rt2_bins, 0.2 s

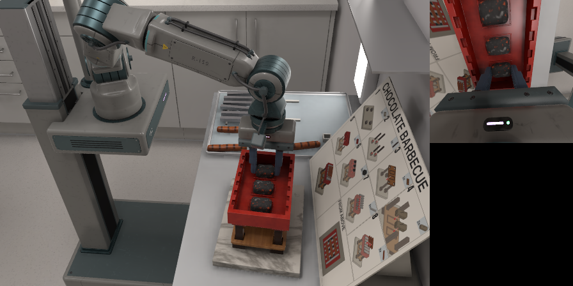R 522 -362 1016, 0 0 -100, -100 9 0, 40. Base. Camera 521 -1031 1637, -12 76 -63, 99 12 -5

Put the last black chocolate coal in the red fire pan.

0 129 128 127 128 128 128 127 128 128 128
